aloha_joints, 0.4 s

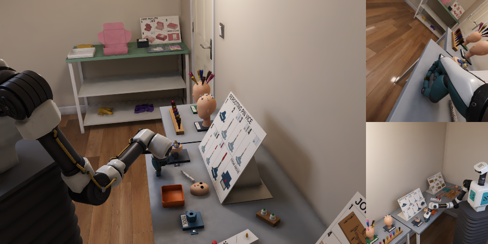R joints 12 10 88 34 -66 -39, 498 -227 -4, 5 3 -100, 81 58 6, 3, tips 18 34 106, 18 59 108, 7 45 62, -10 43 56, -22 42 51. Torso joints 414. Base. Camera -492 -878 778, 80 42 -42, 45 -89 -4
[0.203, 0.178, 1.530, 0.599, -1.156, -0.684, 0.03, 0.018, 0.034, 0.106, 0.018, 0.059, 0.108, 0.007, 0.045, 0.062, -0.010, 0.043, 0.056, -0.022, 0.042, 0.051, 0.414, 0.000, 0.000, 0.000]

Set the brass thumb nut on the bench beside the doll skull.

[0.201, 0.190, 1.627, 0.590, -1.235, -0.627, 0.14, 0.017, 0.026, 0.106, 0.018, 0.066, 0.107, 0.007, 0.045, 0.069, -0.010, 0.040, 0.060, -0.022, 0.040, 0.054, 0.414, 0.000, 0.000, 0.000]
